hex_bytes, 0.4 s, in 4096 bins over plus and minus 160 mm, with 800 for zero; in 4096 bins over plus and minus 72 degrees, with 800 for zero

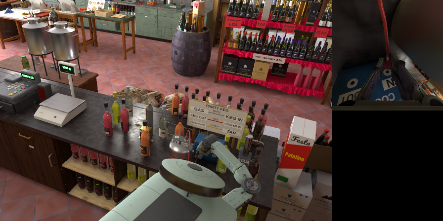R 264 1231 1362, -17 88 44, -86 -35 37, 16. Base. Camera 1306, 2 54 84, 100 -3 0

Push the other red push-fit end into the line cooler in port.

7A77F782B80480C7E2FFF800800800
